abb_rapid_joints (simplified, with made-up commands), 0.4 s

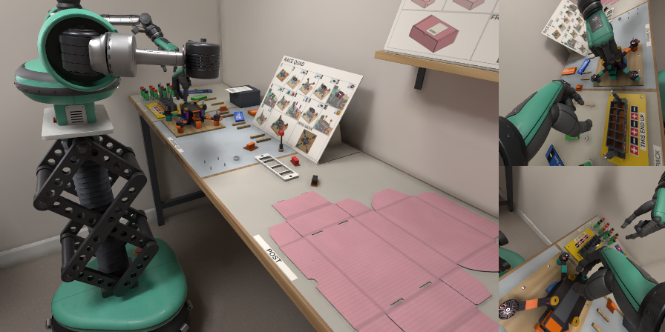R joints 88 17 -91 96 102 -55 -34, 367 134 114, 1 0 -100, -28 96 0, 21, tips 15 28 125, 24 65 126, 6 65 125, -10 40 66, -22 39 59. L joints 71 102 -67 118 117 -58 -41, 384 354 185, 0 0 -100, -64 77 -1, 21, tips 15 -22 125, 16 -72 125, 6 -44 75, -10 -40 66, -21 -39 60. Torso joints 293. Base. Camera 2 -1163 494, 40 79 -47, 89 -46 -1
T_ROB_R: MoveAbsJ [87.5,17.1,-91.4,96.0,102.2,-54.7,-34.0], v10, fine, tool0;
T_ROB_R: g_MoveTo 21.5;
T_ROB_R: Set_thumb [15.0,28.5,124.6];
T_ROB_R: Set_index [24.1,64.9,125.5];
T_ROB_R: Set_middle [5.8,64.9,124.9];
T_ROB_R: Set_ring [-9.9,40.1,65.9];
T_ROB_R: Set_little [-21.6,38.9,59.4];
T_ROB_L: MoveAbsJ [71.3,101.8,-66.8,118.1,117.4,-58.0,-40.5], v10, fine, tool0;
T_ROB_L: g_MoveTo 21.2;
T_ROB_L: Set_thumb [15.4,-21.6,124.7];
T_ROB_L: Set_index [15.5,-71.9,125.3];
T_ROB_L: Set_middle [6.2,-43.7,74.6];
T_ROB_L: Set_ring [-10.0,-40.1,66.0];
T_ROB_L: Set_little [-21.0,-38.9,59.7];
Set_torso [292.6];
Set_base [0.0,0.0,0.0];

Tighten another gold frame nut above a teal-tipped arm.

T_ROB_R: MoveAbsJ [86.2,16.5,-90.9,94.6,103.6,-56.3,-38.4], v20, fine, tool0;
T_ROB_R: g_MoveTo 22.0;
T_ROB_R: Set_thumb [14.8,28.5,124.6];
T_ROB_R: Set_index [24.1,64.8,125.6];
T_ROB_R: Set_middle [5.8,64.6,124.9];
T_ROB_R: Set_ring [-10.0,40.1,66.0];
T_ROB_R: Set_little [-21.4,38.9,59.4];
T_ROB_L: g_MoveTo 20.7;
T_ROB_L: Set_thumb [15.5,-21.6,124.8];
T_ROB_L: Set_index [15.5,-70.9,125.4];
T_ROB_L: Set_middle [5.4,-43.8,75.2];
T_ROB_L: Set_ring [-10.1,-40.1,66.5];
T_ROB_L: Set_little [-20.8,-38.9,59.7];
Set_base [0.1,0.0,0.0];
